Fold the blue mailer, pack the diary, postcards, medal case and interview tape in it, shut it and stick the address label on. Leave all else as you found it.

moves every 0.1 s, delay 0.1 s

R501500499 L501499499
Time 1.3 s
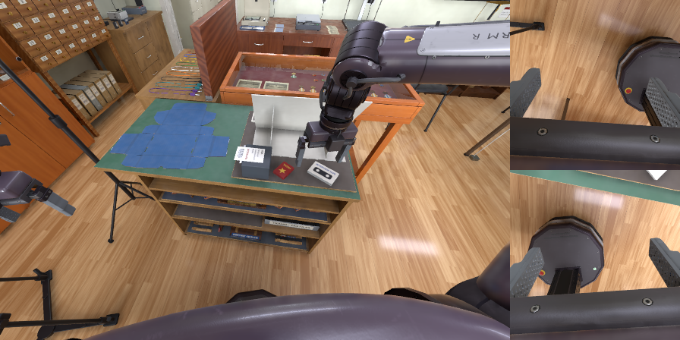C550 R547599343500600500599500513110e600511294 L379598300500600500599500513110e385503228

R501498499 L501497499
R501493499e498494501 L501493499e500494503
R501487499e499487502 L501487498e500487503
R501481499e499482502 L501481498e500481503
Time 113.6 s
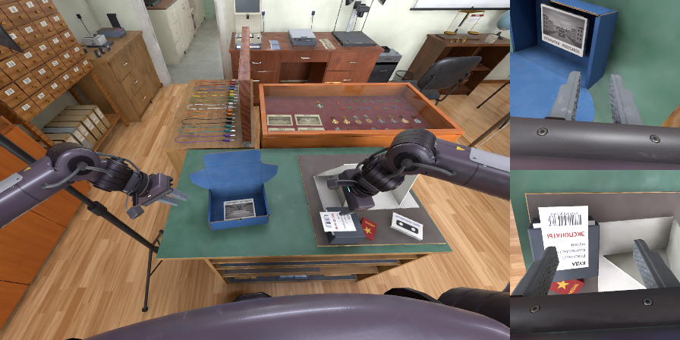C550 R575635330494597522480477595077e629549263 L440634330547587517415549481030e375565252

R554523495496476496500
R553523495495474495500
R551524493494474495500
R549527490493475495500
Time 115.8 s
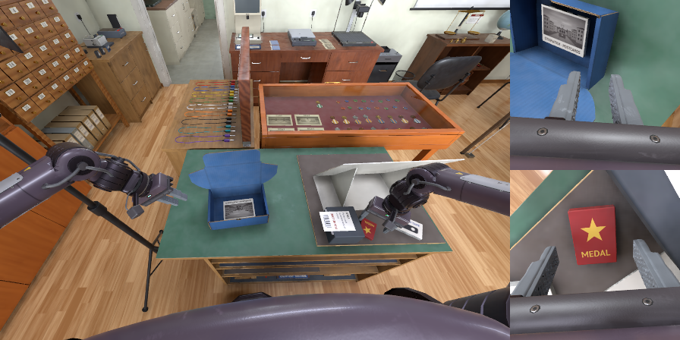C550 R612667325500600500416500555077e628552268 L440634330546587517415549481030e375565252

R501528501
R501526500
R500516500
R500509499
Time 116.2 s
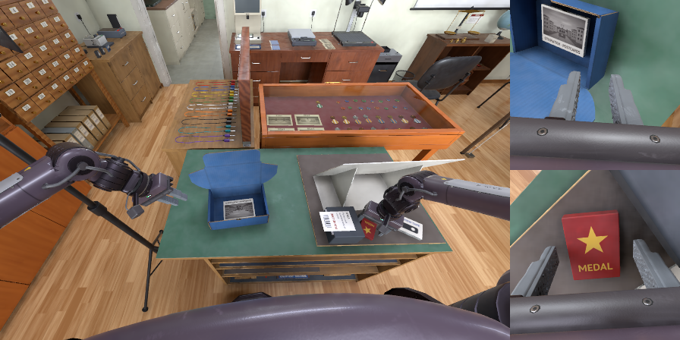C550 R612678325500600499416500555077e625555274 L440634330546587517415549481030e375565252

R500505498501500500470
R500502498
hold
hold
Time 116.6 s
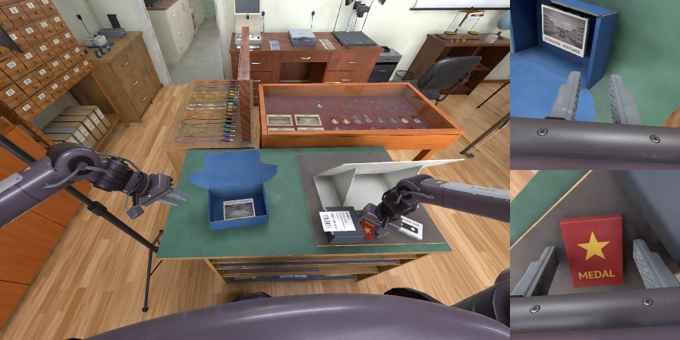C550 R612680325500600500416500555077e625556274 L440634330546587517415549481030e375565252

R499499500
hold
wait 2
R500498499
R500493499
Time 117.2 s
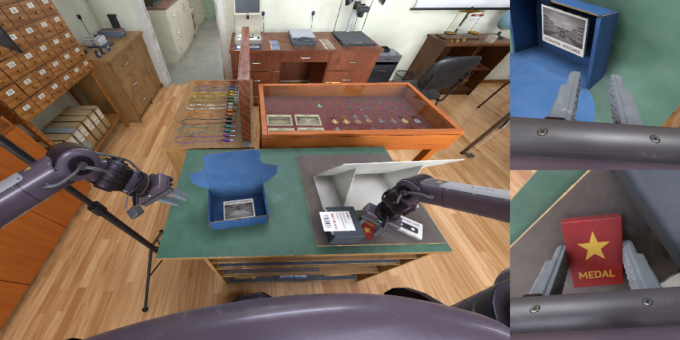C550 R612680325500600500416500555054e625556274 L440634330546587517415549481030e375565252

R499487499
R499478499
R500470499
R499463499501501503500
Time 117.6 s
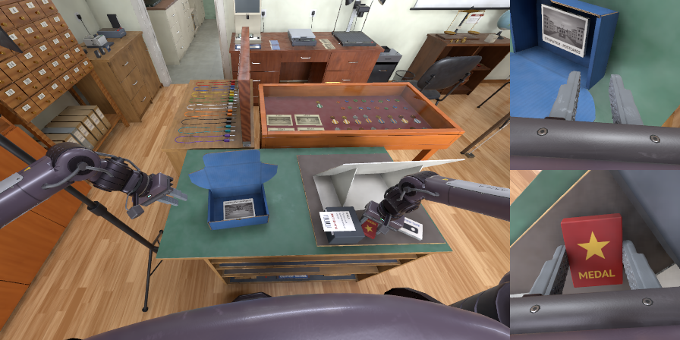C550 R612674325500600500416500555054e626554271 L440634330546587517415549481030e375565252

R497458499502503506500
R489453500503508508500
R478452501503511509500
R460467503502512507500
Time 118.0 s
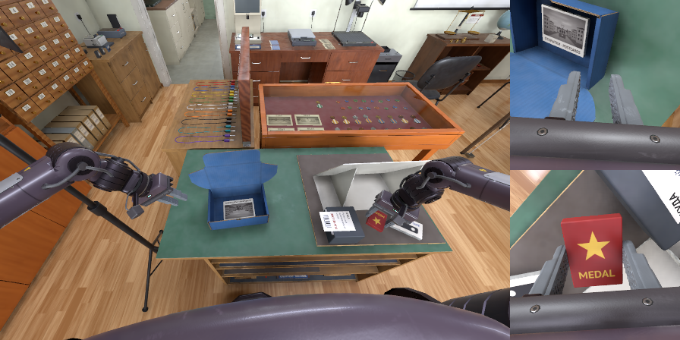C550 R610656326492600504420491560054e630551259 L439634330546587517415549481030e374565252

R445485505501513505500
R439496506499512504500
R439499506499511503500
R439500506499511502500
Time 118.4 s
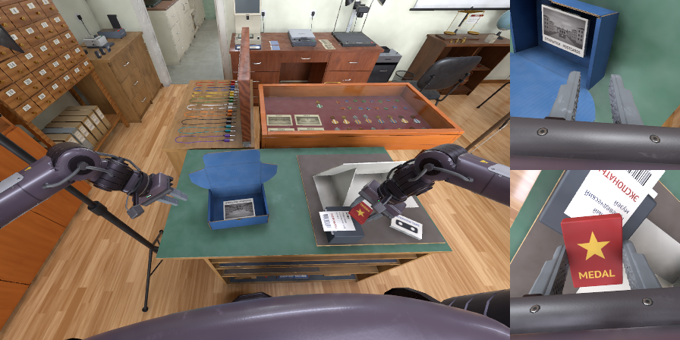C550 R589647328485599508434484574054e630550261 L440634331546587517415549481030e375565252

R439501504499511502500e487500541
R440502503499511503500e482499544
R440502504498511503500
R440502505498511502500
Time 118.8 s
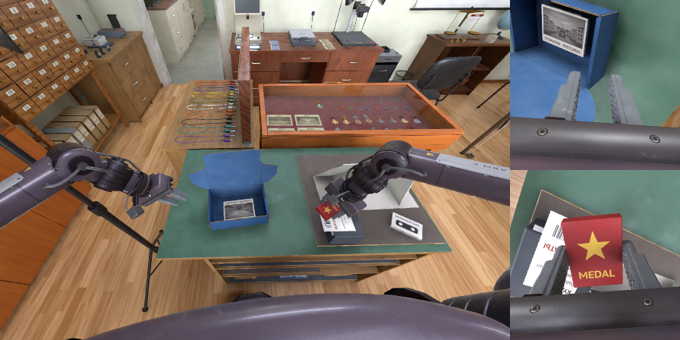C550 R562648330483598509448484584054e624551278 L440634330546587517415549481030e375565252

R440503506497511501500
R441503507497510501500
R441502508497509500500e453505545
R441503509497508498500
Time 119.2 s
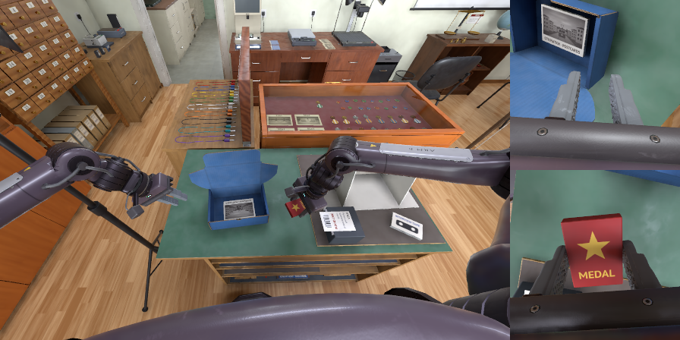C550 R535649333483598507463487592054e609553298 L440634330546587517415549481030e375565252

R441503510498508497500
R441502510498507496500
R441502511498507495500
R442504511499507495500e427506518
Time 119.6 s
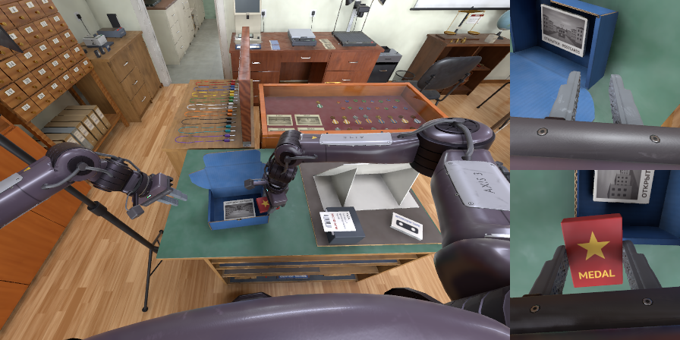C550 R505651338489599504475493597054e576557317 L440634330546587517415549481030e375565251

R445507510499507495500e426505510
R461512507498506494500
R479515503497505495500
R493510501498503498500
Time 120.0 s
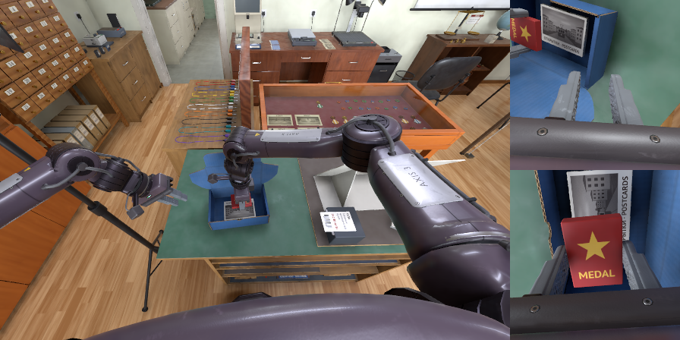C550 R486655342498600502484498599054e554559319 L440634330547587517415549481030e376565251

hold
R503499499500500500500
hold
hold
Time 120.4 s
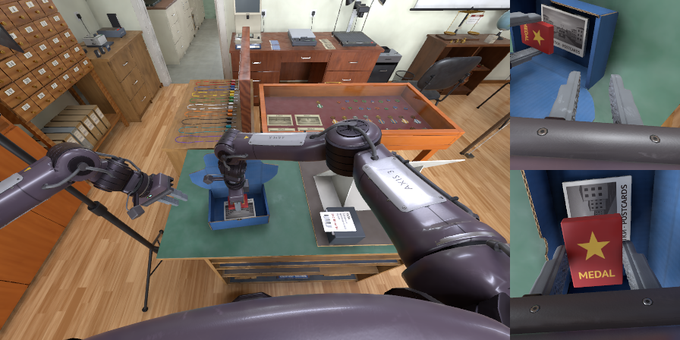C550 R484658343500600500487500599054e548561318 L440634330546587517415549481030e375565251

hold
hold
R502499499
R503499499
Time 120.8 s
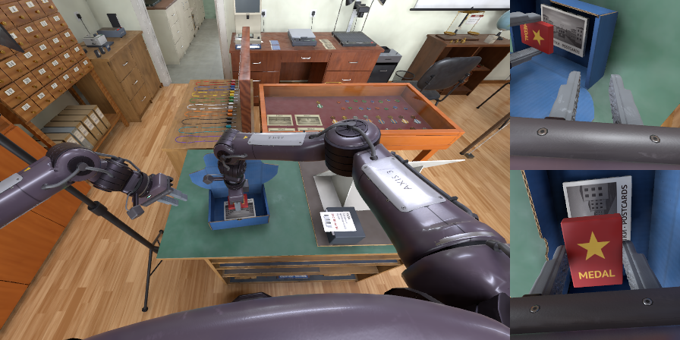C550 R484658343500600500486500599054e548561318 L440634330547587517415549481030e376565251

hold
hold
hold
R501513501
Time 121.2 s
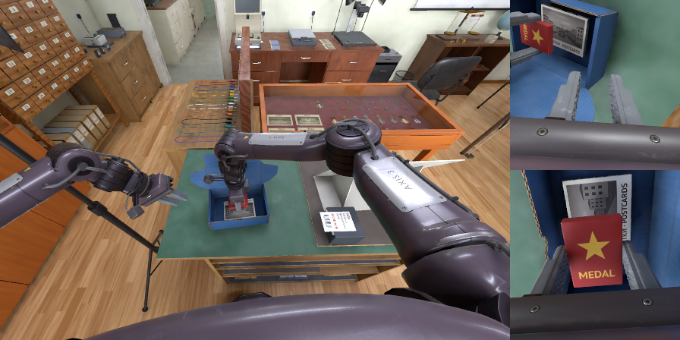C550 R484658343500600500486500599054e549561318 L440634330547587517415549481030e375565251

R501527503
R501532504
R501530504
R501522502
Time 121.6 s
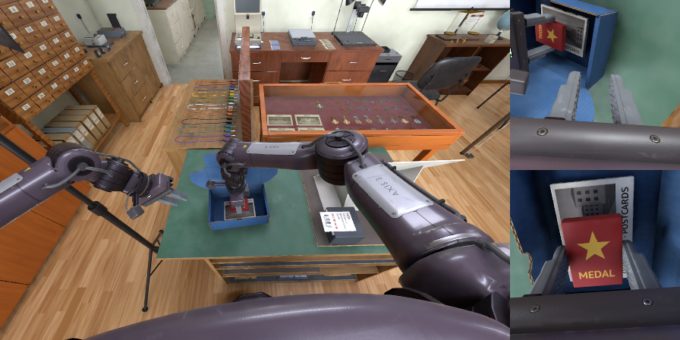C550 R484669344500600500486500599054e545566317 L440634330547587517415549481030e376565251

R502513500
R502506499
R501502499500500500513
hold
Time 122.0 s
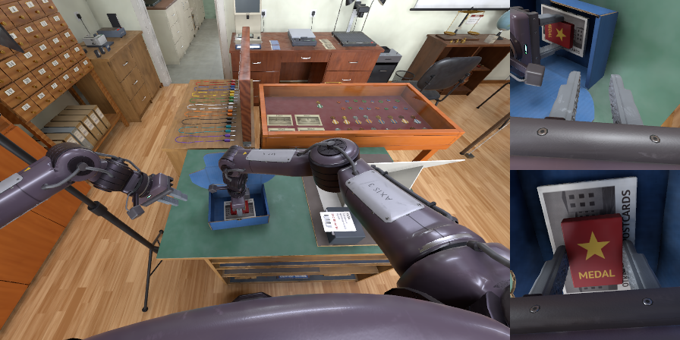C550 R484675345500600500486500599054e543571315 L440634330547587517415549481030e376565251

R501500498
hold
R502497499
R501484499
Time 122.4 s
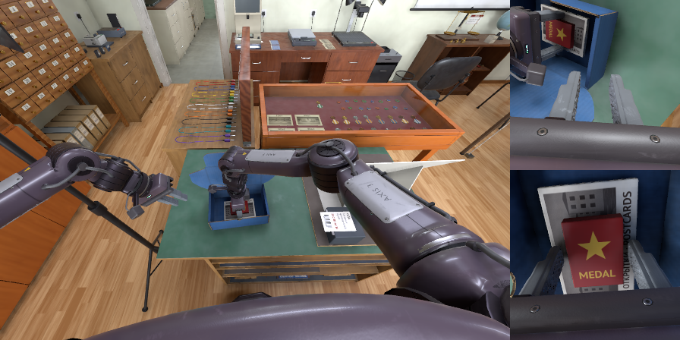C550 R484675345500600500486500599067e543571315 L440634330547587517415549481030e376565251

R501471499
R501466499
R504466498501500500500
R516470497503501502500e526481507
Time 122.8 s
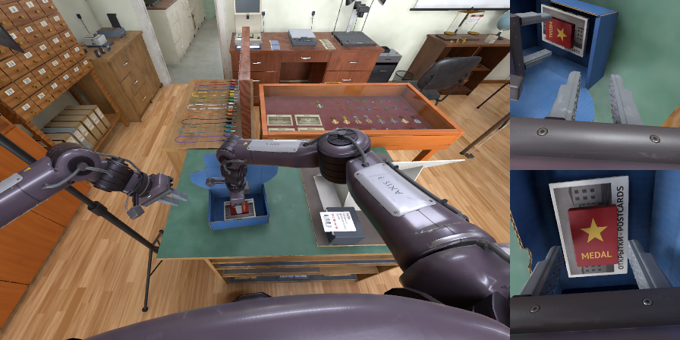C550 R485661345500600501486499599067e548564318 L440634330547587517415549481030e376565251

R531475496505502503500
R548484493504504503500
R560493491502505503500
R565499490500505502500
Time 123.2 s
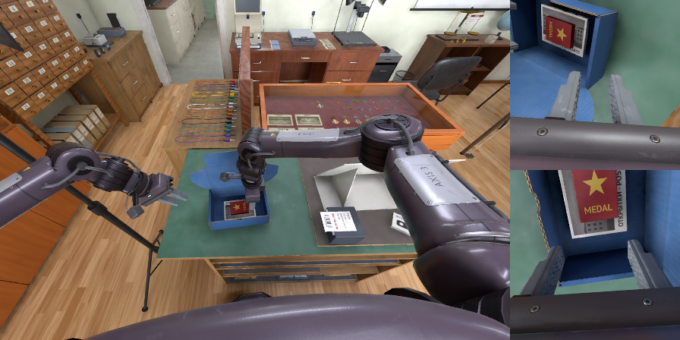C550 R500654343496600507491493599067e565558319 L440634330547587517415549481030e376565251

R565500490499505502524
R564499490500506501500e555494476
R564499489500506500500e551491472
R564500489500506501500e549494466
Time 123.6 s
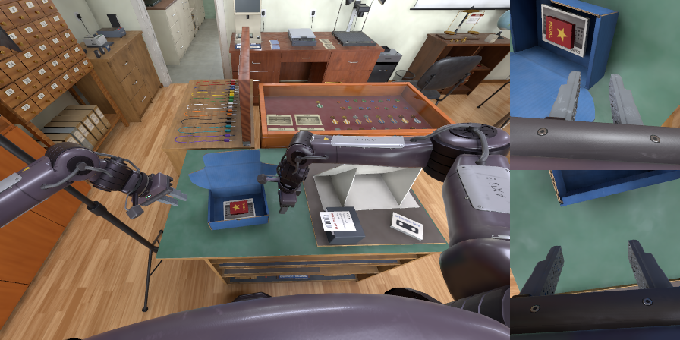C550 R532654339495600507501493600067e599556306 L440634330547587517415549481030e375565251

R565501488501507501500e546495461
R564501488501507501500
R564500489501507500500
R564501491500507500500
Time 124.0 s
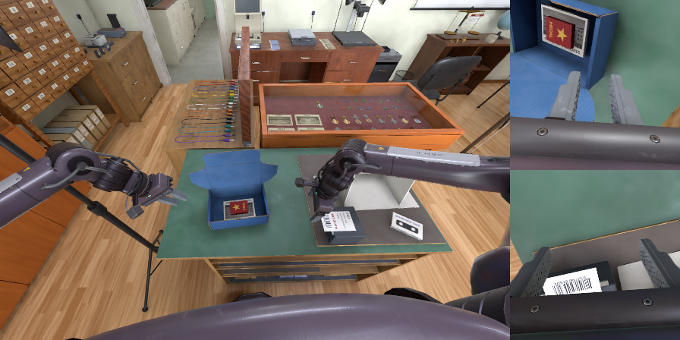C550 R557654335494599509510492599091e614554292 L440634330547587517415549481030e375565251

R564500493500507500500
R565499496500508500500
R565500497499508500500
R564501498498508499500
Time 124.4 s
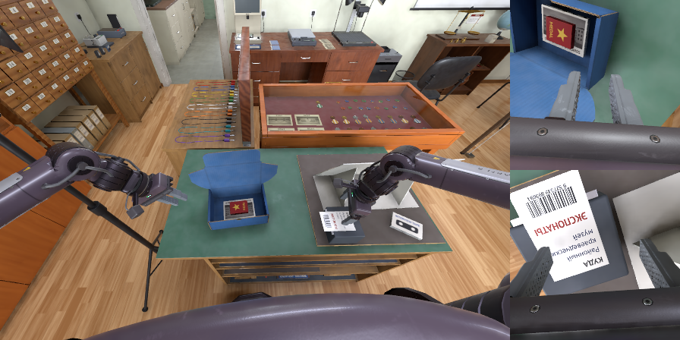C550 R586654333494599509522492597091e626552273 L440634330546587517415549481030e375565252

R563503498498508499500
R564505497498508499500
R564506496498508499500
R563507494498508499500
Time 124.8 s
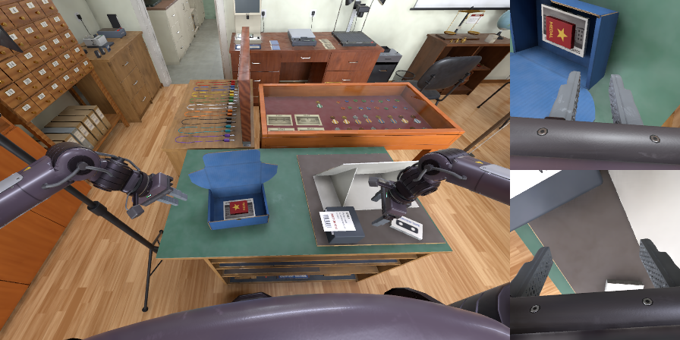C550 R618657332496600506535496594091e629551263 L440634330546587517415549481030e375565252

R563508492498508498500
R562510491498508498500
R557512491497508498500e496503518
R541516493497507498500
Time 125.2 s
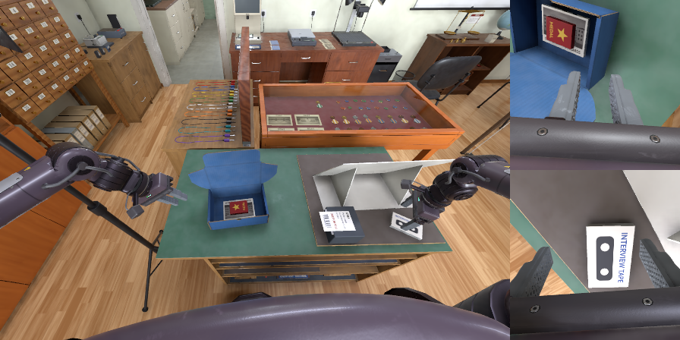C550 R643661329498600503545498589091e629552264 L439634330546587517415549481030e374565252

R522516498498506498500
R508511497
hold
R499499498
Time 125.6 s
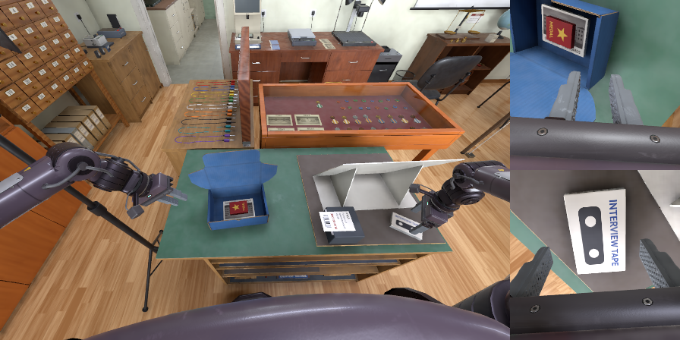C550 R652667328500600500551500586091e626555271 L439634330546587517415549481030e374565251

hold
hold
hold
R498499500
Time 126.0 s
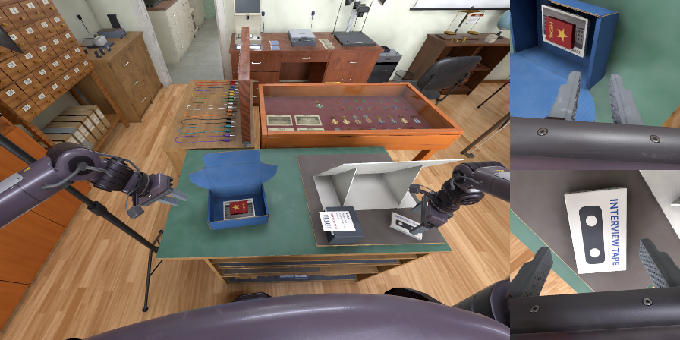C550 R652667328500600500551500586091e626555271 L439634330546587517415549481030e374565252

hold
R498499499
hold
hold
hold
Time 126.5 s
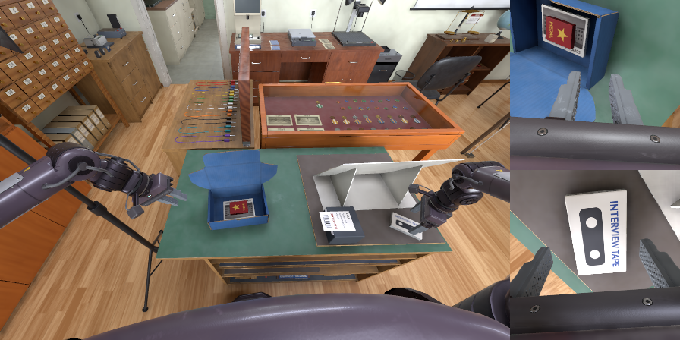C550 R651667328500600500551500586091e626555271 L439634330546587517415549481030e375565252

R501505500
R503513501
R502517500500499500500
R500518500
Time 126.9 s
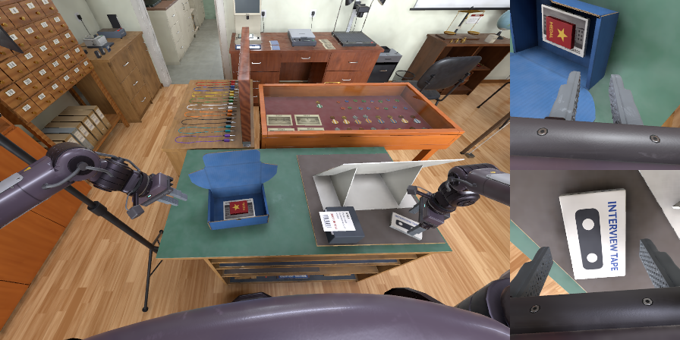C550 R652671329500600500551500586091e625556273 L439634330546587517415549481030e375565252

R499516499500500500500
R499512498
R500508498
R499505499500500500471
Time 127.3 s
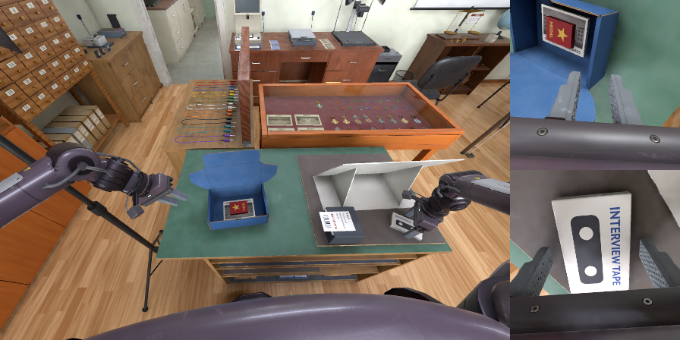C550 R653678328500600500550500586091e623560277 L439634330546587517415549481030e374565252

hold
hold
hold
R499499499
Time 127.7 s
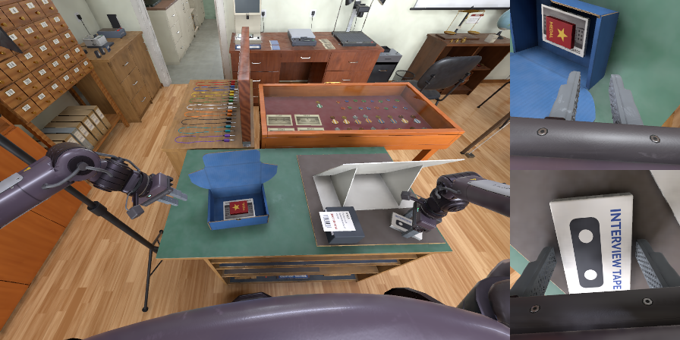C550 R653680329500600500550500586076e622561278 L439634330546587517415549481030e374565252

hold
R499498499
R499493499501500500493
R499486499
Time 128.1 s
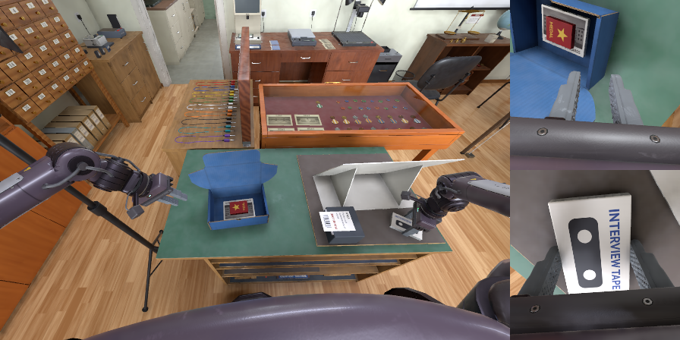C550 R652679329500600500550500586068e622561278 L439634330546587517415549481030e374565252

R500477499
R497470499
R488468500501497500500
R476470501502493499500
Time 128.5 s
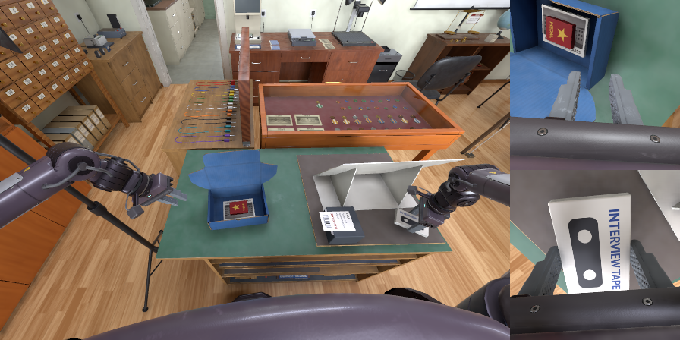C550 R652669329500600501550499587068e625556273 L439634330546587517415549481030e374565252

R459475501502492499500
R446481503503493500500
R441485503504493501500
R440487502504493501500
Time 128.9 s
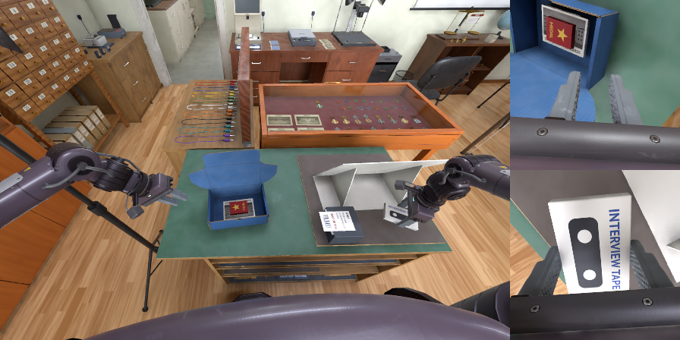C550 R632659330501600505540495592068e629552263 L439634330546587517415549481030e374565252

R440489502504494502500
R440491502504494502500
R440493502503493501500
R440494502503493501500
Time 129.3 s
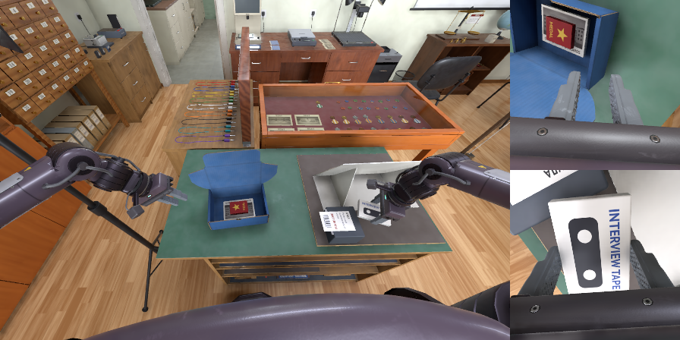C550 R606655331498599511530490595068e630551260 L440634330546587517415549481030e375565252

R439495503503494502500e494501524
R439496503502494502500e491500531
R440497504501493501500e487502537
R440497505500493501500e483503541
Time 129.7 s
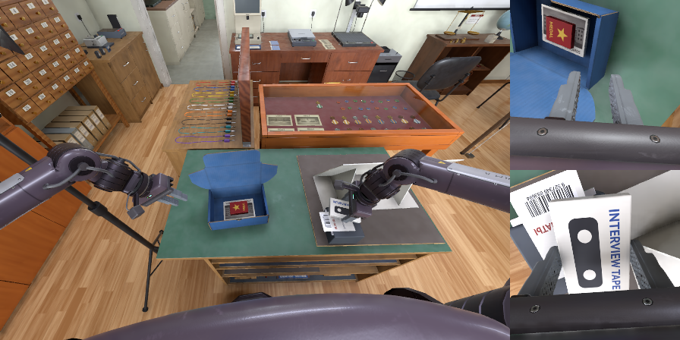C550 R579653333495599514521487597068e627552270 L440634330546587517415549481030e375565252

R440496506499494502500e478504543
R441497506498494502500e473502545
R441497505498494502500
R441496506498494501500
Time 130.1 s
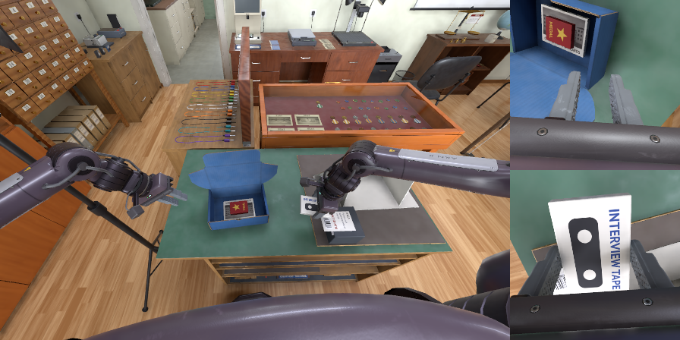C550 R552652335492599512511489599068e618553288 L440634330546587517415549481030e375565252

R440498505498494500500
R440498506498494500500
R441499506499494499500e449503535
R441499505499494498500e445502531
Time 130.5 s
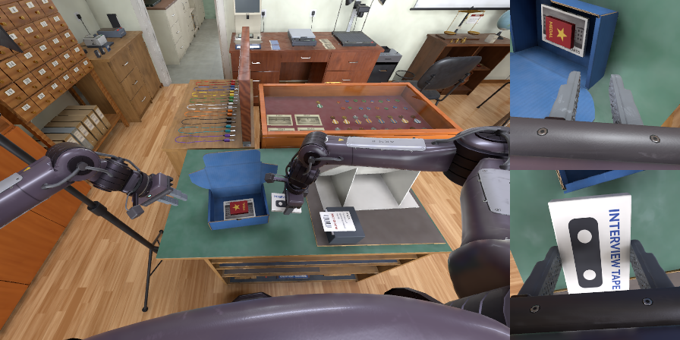C550 R526651338491599508502492600068e600555306 L440634330546587517415549481030e375565251

R440499505499494498500e440504526
R441500505499494498500e438504520
R442502505499494497500e434505514
R445506505499495496500e433507507
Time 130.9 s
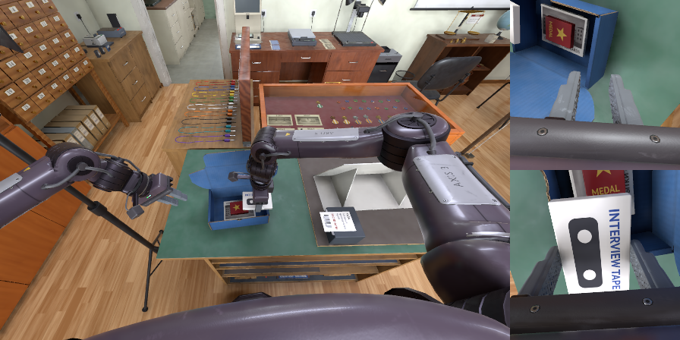C550 R499652341494600505493495600068e574557317 L440634330546587517415549481030e375565251

R460512503498496496500e443508501
R478515501496496497500
R492509500
hold
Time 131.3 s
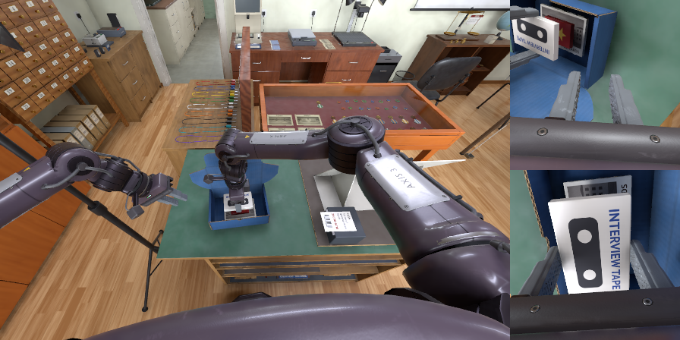C550 R484657342500600500486500599068e550560319 L440634330547587517415549481030e376565251

R503499500500500500500
hold
hold
hold
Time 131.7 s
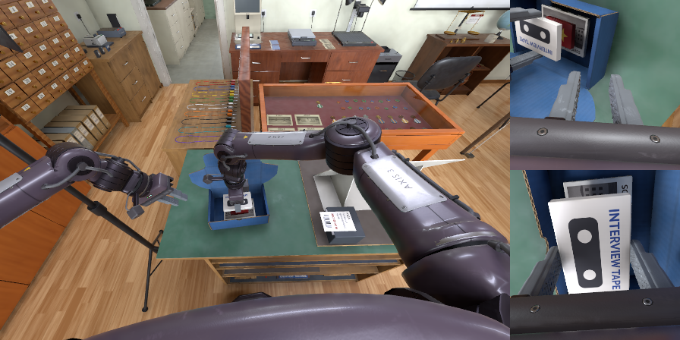C550 R484657342500600500486500599068e548560318 L440634330547587517415549481030e375565251

hold
R503499498
R504499498
hold
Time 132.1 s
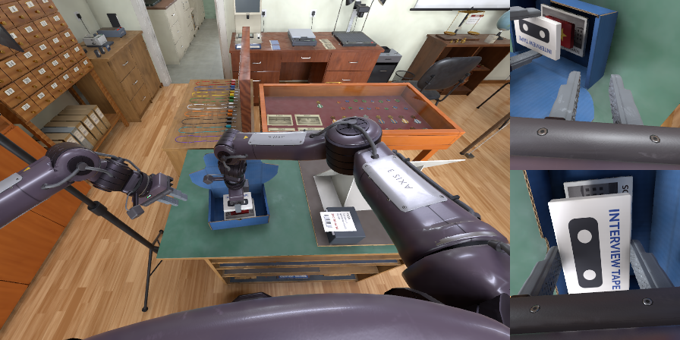C550 R484657342500600500486500599068e549560318 L440634330547587517415549481030e376565251

hold
hold
R501509501500500504500
R501520504499500508500
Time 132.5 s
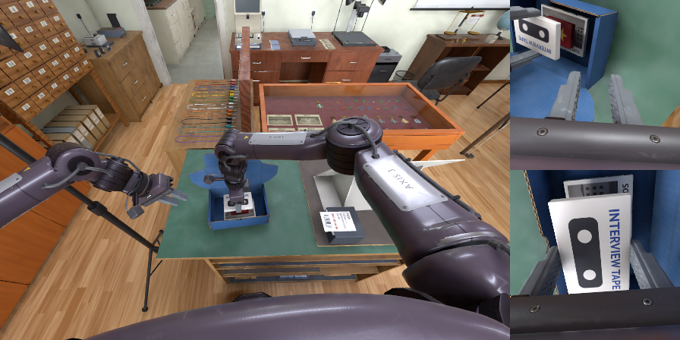C550 R484659343498600500486500599068e550561318 L440634330547587517415549481030e376565251

R502525505500500502500
R502523504501500494500
R499517501
R499511499501500498500
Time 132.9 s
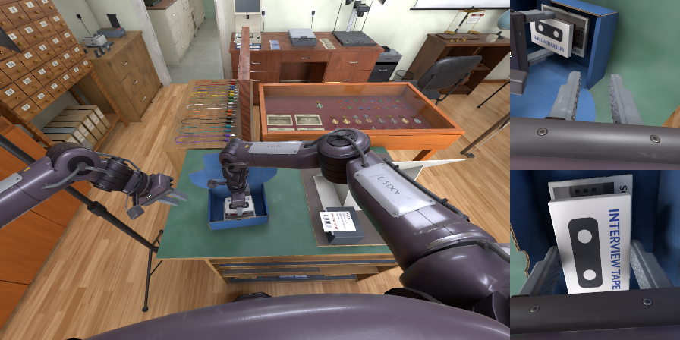C550 R484669344499600499486501599068e546566317 L440634330546587517415549481030e375565251

R501506499
R503502499500500500513 L503498501501501500500
L501495515508503498500
R502497499500500501500 L498491529517506495500
